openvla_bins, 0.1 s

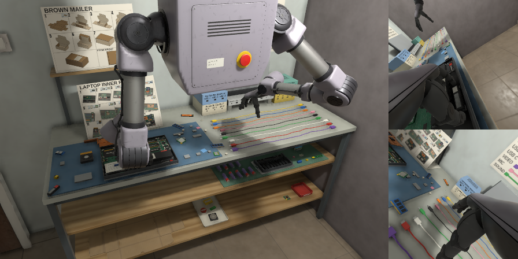R 286 -93 1401, 0 86 52, -58 -42 69, 96, tips 15 -12 123, 26 105 124, 5 106 125, -16 106 122, -40 102 103. L -240 158 1249, 2 87 50, -88 25 -40, 42, tips 15 -7 124, 24 -84 125, 5 -44 68, -12 -41 60, -27 -39 54. Base. Camera 814, 0 -86 -52

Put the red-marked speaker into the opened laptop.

128 128 128 128 128 128 255 128 128 128 128 128 128 128 128 128 128 128 128 128 128 128 128 128 128 128 128 128 111 128 128 128 128 128 128 128 129 130 128 129 129 128 128 129 128 128 128
